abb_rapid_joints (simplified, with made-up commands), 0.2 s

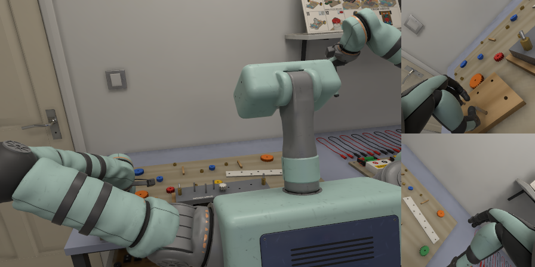R joints 144 89 -73 106 -120 123 -173, 461 -256 1188, 0 0 -100, 100 0 0, 81, tips 13 -10 103, 18 89 104, 3 90 105. L joints 48 131 -43 141 72 -40 86, 441 369 896, 9 1 -100, -99 -12 -9, 6, tips 15 -26 91, 15 -52 92, 5 -37 62. Torso joints 125. Base. Camera -299 228 1382, 93 -11 -36, -14 -99 -6
T_ROB_R: MoveAbsJ [143.8,89.5,-73.5,106.1,-120.2,122.7,-172.5], v10, fine, tool0;
T_ROB_R: g_MoveTo 80.6;
T_ROB_R: Set_thumb [12.6,-10.3,103.3];
T_ROB_R: Set_index [17.8,89.0,104.3];
T_ROB_R: Set_middle [3.4,89.6,105.3];
T_ROB_L: MoveAbsJ [48.3,131.0,-43.2,140.6,72.3,-40.2,86.1], v10, fine, tool0;
T_ROB_L: g_MoveTo 5.9;
T_ROB_L: Set_thumb [14.6,-25.9,90.5];
T_ROB_L: Set_index [15.0,-52.3,92.0];
T_ROB_L: Set_middle [5.4,-36.6,62.2];
Set_torso [125.1];
Set_base [0.0,0.0,0.0];

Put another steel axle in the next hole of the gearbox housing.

T_ROB_R: MoveAbsJ [143.8,89.4,-73.5,106.0,-120.2,122.7,-172.5], v10, fine, tool0;
T_ROB_L: MoveAbsJ [47.8,129.3,-44.1,140.8,69.1,-41.1,88.5], v50, fine, tool0;
T_ROB_L: g_MoveTo 6.1;
T_ROB_L: Set_thumb [14.7,-25.4,90.5];
T_ROB_L: Set_index [15.0,-52.3,91.9];
T_ROB_L: Set_middle [5.4,-36.7,62.4];
Set_base [0.0,-0.1,0.0];
